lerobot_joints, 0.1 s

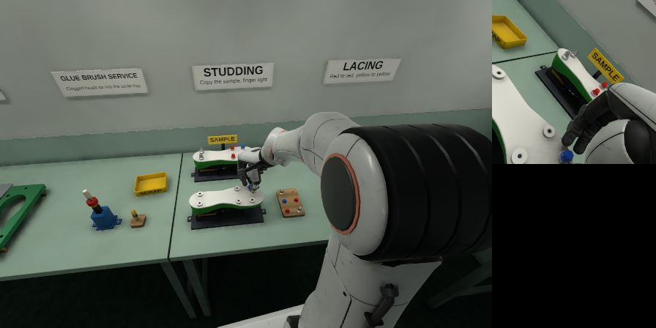R joints 8 3 126 31 25 -60, 582 -7 145, 0 -1 -100, 97 25 -1, 22, tips 22 45 177, 33 88 178, 8 88 178, -14 57 94, -30 56 84. Torso joints 538. Base. Camera 23 138 761, 73 -17 -67, -22 -97 0
{"j1.pos": 8.2, "j2.pos": 2.5, "j3.pos": 125.6, "j4.pos": 31.0, "j5.pos": 24.6, "j6.pos": -60.2, "grip.pos": 16, "thumb_x.pos": 21.5, "thumb_y.pos": 44.9, "thumb_z.pos": 176.7, "index_x.pos": 33.3, "index_y.pos": 88.1, "index_z.pos": 178.4, "middle_x.pos": 8.5, "middle_y.pos": 88.1, "middle_z.pos": 177.9, "ring_x.pos": -14.2, "ring_y.pos": 57.1, "ring_z.pos": 93.7, "little_x.pos": -30.3, "little_y.pos": 55.6, "little_z.pos": 84.1, "t1.pos": 537.6, "forward.pos": 0.0, "left.pos": 0.0, "turn_left.pos": 0.0}

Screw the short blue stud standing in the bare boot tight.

{"j1.pos": 11.4, "j2.pos": 5.0, "j3.pos": 122.7, "j4.pos": 38.0, "j5.pos": 34.2, "j6.pos": -82.5, "grip.pos": 16, "thumb_x.pos": 21.5, "thumb_y.pos": 45.0, "thumb_z.pos": 176.7, "index_x.pos": 33.3, "index_y.pos": 88.1, "index_z.pos": 178.4, "middle_x.pos": 8.4, "middle_y.pos": 87.7, "middle_z.pos": 177.8, "ring_x.pos": -14.3, "ring_y.pos": 57.2, "ring_z.pos": 93.6, "little_x.pos": -29.9, "little_y.pos": 55.5, "little_z.pos": 84.2, "t1.pos": 537.6, "forward.pos": -0.1, "left.pos": -0.1, "turn_left.pos": 0.0}
